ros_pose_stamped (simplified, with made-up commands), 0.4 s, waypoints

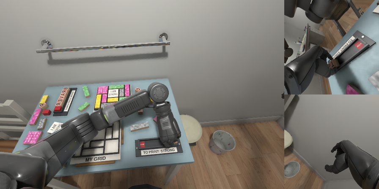R 612 -488 115, 36 -15 -92, 83 51 24, 34, tips 15 13 125, 15 80 125, 6 43 74, -10 40 66, -22 39 60. L 353 -15 33, 10 -28 -95, 94 33 0, 17, tips 16 -23 124, 16 -66 125, 7 -45 63, -10 -43 56, -22 -41 51. Base. Camera 104 19 588, 63 19 -75, 27 -96 -2
right_pose: {position: {x: 0.6119, y: -0.4884, z: 0.1146}, orientation: {x: 0.495, y: 0.846, z: 0.028, w: 0.195}}
right_gripper: {position: 0.0339}
right_thumb: {thumb_x: 0.0152, thumb_y: 0.0130, thumb_z: 0.1246}
right_index: {index_x: 0.0152, index_y: 0.0803, index_z: 0.1254}
right_middle: {middle_x: 0.0062, middle_y: 0.0434, middle_z: 0.0745}
right_ring: {ring_x: -0.0100, ring_y: 0.0400, ring_z: 0.0660}
right_little: {little_x: -0.0215, little_y: 0.0391, little_z: 0.0596}
left_pose: {position: {x: 0.3533, y: -0.0147, z: 0.0329}, orientation: {x: 0.571, y: 0.807, z: -0.087, w: 0.124}}
left_gripper: {position: 0.0171}
left_thumb: {thumb_x: 0.0156, thumb_y: -0.0234, thumb_z: 0.1244}
left_index: {index_x: 0.0155, index_y: -0.0664, index_z: 0.1254}
left_middle: {middle_x: 0.0066, middle_y: -0.0445, middle_z: 0.0629}
left_ring: {ring_x: -0.0100, ring_y: -0.0433, ring_z: 0.0558}
left_little: {little_x: -0.0215, little_y: -0.0413, little_z: 0.0511}
base: {forward: 0.0000, left: 0.0000, turn_left: 0.000}

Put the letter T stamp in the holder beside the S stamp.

right_pose: {position: {x: 0.6119, y: -0.4883, z: 0.1146}, orientation: {x: 0.495, y: 0.846, z: 0.028, w: 0.195}}
right_gripper: {position: 0.0341}
right_index: {index_x: 0.0149, index_y: 0.0801, index_z: 0.1254}
right_middle: {middle_x: 0.0062, middle_y: 0.0442, middle_z: 0.0746}
right_ring: {ring_x: -0.0101, ring_y: 0.0401, ring_z: 0.0661}
right_little: {little_x: -0.0211, little_y: 0.0394, little_z: 0.0598}
left_pose: {position: {x: 0.3539, y: -0.0146, z: 0.0339}, orientation: {x: 0.571, y: 0.807, z: -0.087, w: 0.123}}
left_gripper: {position: 0.0307}
left_thumb: {thumb_x: 0.0160, thumb_y: -0.0124, thumb_z: 0.1244}
left_index: {index_x: 0.0159, index_y: -0.0791, index_z: 0.1254}
left_middle: {middle_x: 0.0066, middle_y: -0.0435, middle_z: 0.0689}
left_ring: {ring_x: -0.0100, ring_y: -0.0423, ring_z: 0.0578}
left_little: {little_x: -0.0205, little_y: -0.0393, little_z: 0.0541}
